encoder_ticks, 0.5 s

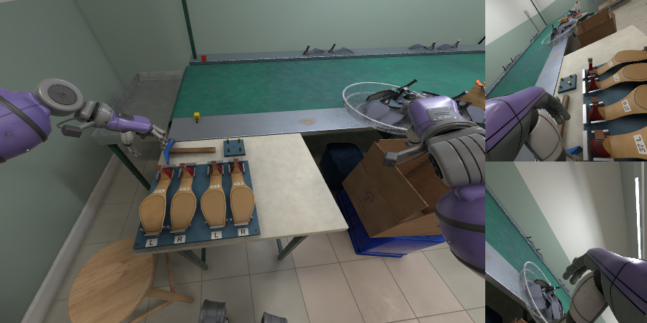R joints 50 43 -8 126 -1 -69 22, 586 -344 253, 55 -44 -71, 81 7 58, 68, tips 15 5 124, 23 88 125, 6 88 125, -10 41 66. L joints 76 78 -47 93 106 -59 -42, 497 371 134, -2 -1 -100, -67 74 1, 59, tips 15 -9 124, 24 -83 125, 6 -84 125, -10 -40 66. Torso joints 334. Base. Head 10 50. Camera 188 13 510, 63 11 -77, 17 -98 0
2613,2541,1959,3478,2042,1258,2294,68,15,5,124,23,88,125,6,88,125,-10,41,66,2912,2934,1509,3111,3252,1376,1566,59,15,-9,124,24,-83,125,6,-84,125,-10,-40,66,334,0,0,2048,2161,2617

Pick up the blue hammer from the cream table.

2612,2540,1959,3477,2041,1259,2295,68,15,5,124,23,88,125,6,88,125,-10,41,66,2957,2910,1439,3134,3049,1483,1900,56,15,-11,124,24,-82,125,6,-83,125,-10,-40,67,335,0,0,2048,2160,2617
